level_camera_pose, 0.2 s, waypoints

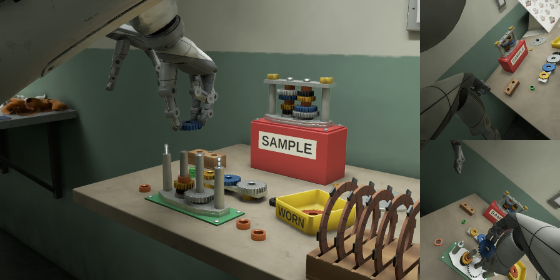R -41 145 788, 0 100 1, 64 0 77, 39, tips 14 24 134, 26 79 135, 7 80 135, -11 47 60. L -166 114 1059, 0 100 0, -92 0 -39, 104, tips 9 10 133, 25 -112 135, 6 -113 135, -11 -113 131. Camera 303, 0 23 97, 100 1 0
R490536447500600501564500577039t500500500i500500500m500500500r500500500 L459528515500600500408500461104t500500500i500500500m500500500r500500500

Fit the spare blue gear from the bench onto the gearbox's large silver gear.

R496537441500600500568500573024t500510498i499495499m500495499r500499500
